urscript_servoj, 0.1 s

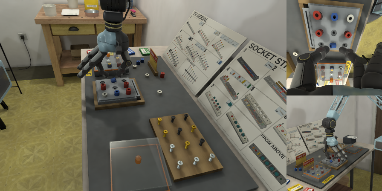R joints -10 44 46 116 -45 42 -102, 453 415 94, -5 0 -100, -99 -10 5, 30, tips 0 -28 176, 30 125 157, 0 25 178, -30 125 157. Torso joints 566. Camera 434 -233 483, 19 77 -61, 98 -18 7
servoj([-0.1672, 0.7595, 0.8014, 2.0306, -0.7773, 0.7256, -1.7769])
rq_move(205)
set_thumb([0.000, -0.028, 0.176])
set_index([0.030, 0.125, 0.157])
set_middle([0.000, 0.025, 0.178])
set_ring([-0.030, 0.125, 0.157])
set_torso([0.566])

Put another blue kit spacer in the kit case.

servoj([-0.1759, 0.7568, 0.7851, 2.0330, -0.7702, 0.7117, -1.7325])
